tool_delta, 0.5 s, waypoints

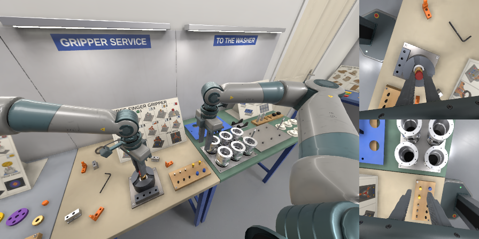R 118 427 412, 0 100 0, 39 0 -92, 43. L -168 482 304, 0 100 0, -81 0 58, 21. Base. Camera 588, 0 57 82, 100 0 0

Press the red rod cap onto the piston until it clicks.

L500499504501500500479 B500500500
